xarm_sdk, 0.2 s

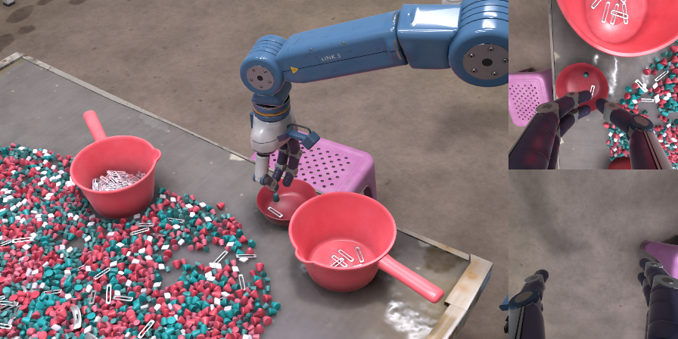R 658 -225 22, 0 0 -100, 0 100 0, 126, tips 0 -75 146, 12 74 147, -12 74 147. L 655 457 92, -1 0 -100, -2 100 0, 5, tips 0 12 145, 12 -10 147, -12 -11 146. Camera 89 1127 891, 51 -55 -66, -78 -62 -8
right.set_servo_cartesian([658.4, -224.9, 22.2, 180.0, -0.2, 180.0])
right.set_gripper_position(850)
right.move_thumb(0.0, -74.9, 145.6)
right.move_index(11.5, 73.6, 146.7)
right.move_middle(-11.5, 73.6, 146.7)
left.set_servo_cartesian([655.2, 456.7, 92.3, 180.0, -0.3, -178.6])
left.set_gripper_position(33)
left.move_thumb(0.0, 11.5, 145.3)
left.move_index(11.5, -10.5, 146.5)
left.move_middle(-11.5, -10.5, 146.4)

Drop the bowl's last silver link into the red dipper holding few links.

right.set_servo_cartesian([658.5, -224.9, 22.3, 180.0, -0.1, 180.0])
left.set_servo_cartesian([663.4, 455.1, 81.1, 179.6, -0.2, -185.7])
left.set_gripper_position(34)
left.move_thumb(0.0, 11.9, 145.0)
left.move_index(11.5, -10.6, 146.5)
left.move_middle(-11.5, -10.6, 146.4)
